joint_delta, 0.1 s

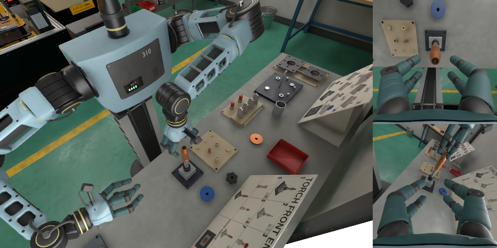R joints -43 73 24 111 -35 70 141, 343 -251 202, 3 94 -34, 87 14 48, 35, tips 19 -26 131, 19 26 131, -19 26 131, -19 -26 131. L joints 112 9 -105 107 -72 74 3, 343 -45 226, 0 1 -100, 0 -100 -1, 55, tips 19 36 131, 19 -35 131, -19 -35 131, -19 35 131. Torso joints 761. Base. Camera 621 -243 782, -47 39 -79, 70 72 -6

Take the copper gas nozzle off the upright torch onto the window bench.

R374323483593505377555502t500499500i500501500m500501500r500499500 L468487463504455458516501t500500500i500499500m500499500r500501500 B500500500
